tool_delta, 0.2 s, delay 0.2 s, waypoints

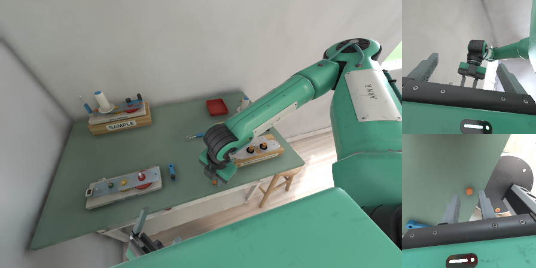R 49 506 242, 0 100 1, 73 1 -68, 34. L -107 449 84, 36 -70 61, 80 -11 -59, 110. Base. Head -17 48. Camera 546, 0 74 67, 100 0 0

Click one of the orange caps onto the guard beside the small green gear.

R500501524499500502500 L500500500 B500500500 E501500
